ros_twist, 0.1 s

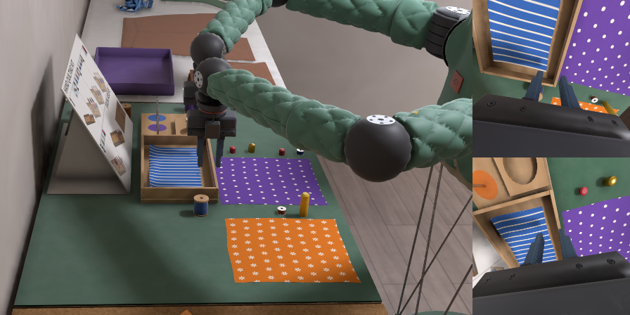R 762 -193 91, 1 0 -100, -99 13 -1, 29. L 785 -5 91, 1 0 -100, -99 12 -1, 31. Camera 1134 1622 891, -22 -88 -43, -97 22 6

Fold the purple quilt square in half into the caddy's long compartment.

right_twist: {linear: {x: -0.162, y: 0.042, z: -0.004}, angular: {x: -0.03, y: 0.01, z: 0.00}}
right_gripper: {position: 0.029}
left_twist: {linear: {x: -0.162, y: 0.039, z: -0.007}, angular: {x: 0.00, y: -0.04, z: 0.01}}
left_gripper: {position: 0.033}
